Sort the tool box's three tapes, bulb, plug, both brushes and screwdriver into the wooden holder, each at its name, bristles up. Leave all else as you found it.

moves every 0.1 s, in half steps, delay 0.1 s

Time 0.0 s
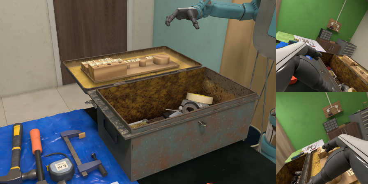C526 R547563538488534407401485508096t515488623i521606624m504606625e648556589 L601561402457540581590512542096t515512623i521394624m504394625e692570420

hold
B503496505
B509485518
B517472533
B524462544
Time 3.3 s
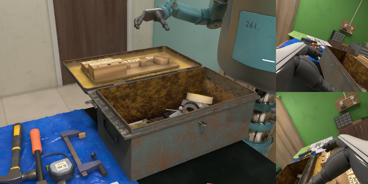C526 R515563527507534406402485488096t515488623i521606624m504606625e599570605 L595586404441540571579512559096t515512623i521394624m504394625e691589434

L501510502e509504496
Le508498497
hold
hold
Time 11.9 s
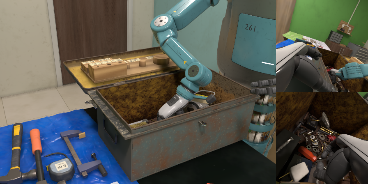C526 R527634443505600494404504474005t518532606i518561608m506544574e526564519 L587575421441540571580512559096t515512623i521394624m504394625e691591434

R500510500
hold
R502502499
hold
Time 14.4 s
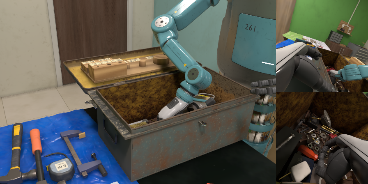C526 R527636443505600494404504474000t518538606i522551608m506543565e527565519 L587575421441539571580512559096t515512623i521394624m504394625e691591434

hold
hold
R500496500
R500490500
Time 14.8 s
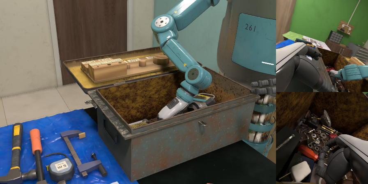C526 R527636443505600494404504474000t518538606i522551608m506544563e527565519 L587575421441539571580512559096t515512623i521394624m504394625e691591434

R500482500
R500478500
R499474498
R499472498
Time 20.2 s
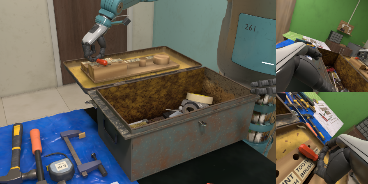C526 R460590497504600498421502438000t518538606i522550608m506545563e515535575 L587575421441540571580512559096t515512623i521394624m504394625e691591434

Rt500499500i500501500
Rt500498500
Rt500498500i501502500
Rt500497500i501503500
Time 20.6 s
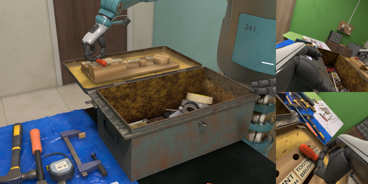C526 R460590497504600498421502438000t519537606i522551608m506545563e515535575 L587575421441540571580512559096t515512623i521394624m504394625e691591434

Rt500494501i500509500m500499503
Rt499490501i498513500m500498507
Rt499488501i497515500m500498507
Rm500500506
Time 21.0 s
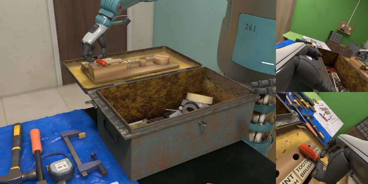C526 R460590497504600498421502438010t518529607i521563608m506544568e515535575 L587575421441540571580512559096t515512623i521394624m504394625e691591434

Rt499497499i497505500m500500505
hold
hold
Ri499500500
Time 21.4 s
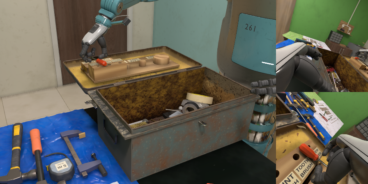C526 R460590497504600498421502438018t517524606i517570608m506543574e515535575 L587575421441539571580512559096t515512623i521394624m504394625e691591434

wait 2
R504500495505500504500
R509498492510500508500
R511498488511500509500
R513498487512498511500
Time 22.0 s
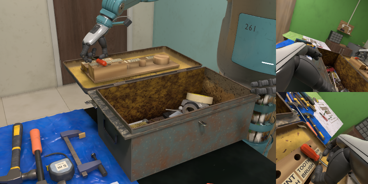C526 R461590497502600502421502439018t517524606i517570608m506543574e514535574 L587575421441540571580512559096t515512623i521394624m504394625e691591434

R513498487513498513500
R513496487513500513500
R511498488512500511500
R509498489511498509500
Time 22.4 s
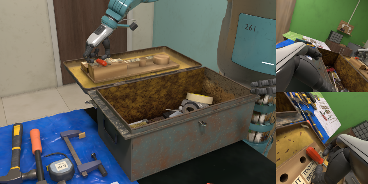C526 R463589494493599511421502438018t517524606i517570608m506543574e513535571 L587575421441540571580512559096t515512623i521394624m504394625e691591434

R509498489511498509500
R509498489508500509500
R509498492508500509500
R507498493507500507500
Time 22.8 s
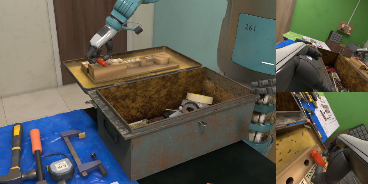C526 R465589492486597519422501438018t517524606i517570608m506543574e512535568 L587575421441540571580512559096t515512623i521394624m504394625e691591434

R507500493507500507500
R505500494506498505500
R504500495505498504500
R504502495505500504500
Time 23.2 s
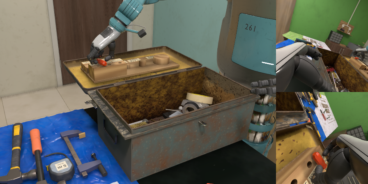C526 R466588491481595524422500437018t517524606i517570608m506543574e512536566 L587575421441540571580512559096t515512623i521394624m504394625e691591434

R503506498
R500508500
hold
R500504500
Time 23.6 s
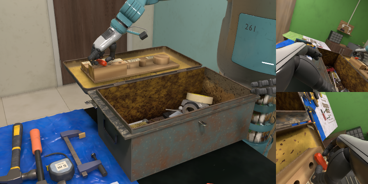C526 R466589490479594526422500437018t517524606i517570608m506543574e511536564 L587575421441539571580512559096t515512623i521394624m504394625e691591434

hold
hold
Rt500502500i500497500
R501498502t501504500i501495500
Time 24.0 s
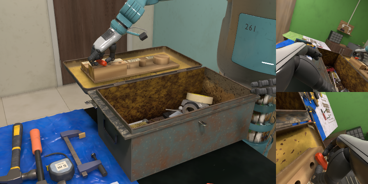C526 R466590490479594526422500437018t517524606i517570608m506543574e511536564 L587575421441539571580512559096t515512623i521394624m504394625e691591434

hold
Rt500503500i500495500
R498500501t500502500i500495500
Rt500502500i501495500
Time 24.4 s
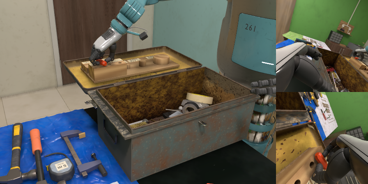C526 R467590490479594526422500437011t518528606i518564608m506543574e511536564 L587575421441539571580512559096t515512623i521394624m504394625e691591434

Rt500503500i501495500
Rt500504500i500495500
Rt500501500i500499499
Rt501503498i501496497m500500498
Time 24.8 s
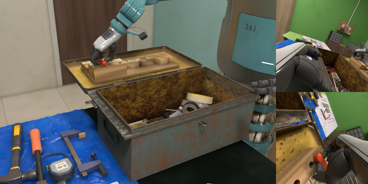C526 R466589490479594526422500437007t517530607i518560609m506543574e511536565 L587575421441539571580512559096t515512623i521394624m504394625e691591434

Rt501507496i502493495m500500497
Ri501492496m500500497
Rt500508497i501490496m500500497
Rm500500497
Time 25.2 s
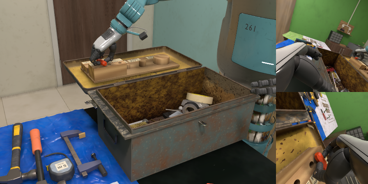C526 R466590490479594526422500437006t518531606i518561608m506543571e511536565 L587575421441539571580512559096t515512623i521394624m504394625e691591434

Ri502490495m500500497
Rm500500497
hold
R500500500m500500497
R500496500
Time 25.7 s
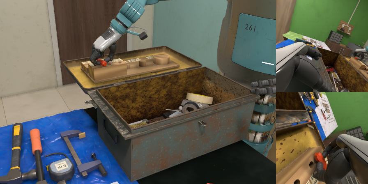C526 R466589490479594526422500437006t518531607i518560609m506543567e511536565 L587575421441539571580512559096t515512623i521394624m504394625e691591434

R500490500
R500482500m500501498
R500478500
R500474500
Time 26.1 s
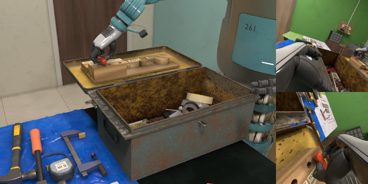C526 R466588490480594526422500437006t518531607i518560609m506544564e511536565 L587575421441539571580512559096t515512623i521394624m504394625e691591434

R500472500e497482499
R500472500
R500474500
R500484500
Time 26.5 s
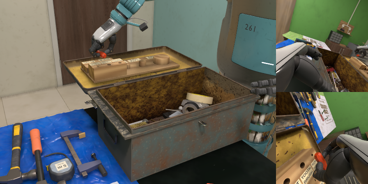C526 R466581490479594526422500437006t518531607i518560609m506544563e511533565 L587575421441539571580512559096t515512623i521394624m504394625e691591433

hold
R499498498
hold
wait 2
R498492497496502501500
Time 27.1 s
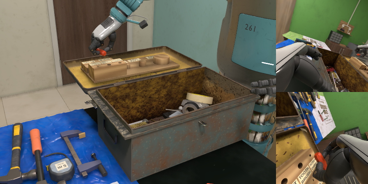C526 R466580490479594526422500437006t518531607i518560609m506544563e511532565 L587575421441540571580512559096t515512623i521394624m504394625e691591433

R493488493490502500500
R488492489484504499500
R485502486481508496500
R480508482473510496500
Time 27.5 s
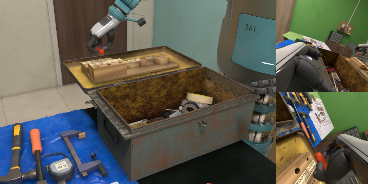C526 R465578488481596518420496440006t518531607i518560609m506544563e511532565 L587575421441540571580512559096t515512623i521394624m504394625e691591433

R478510479469512497500
R475510478466512497500
R475514474465512495500
R475514474463512496500
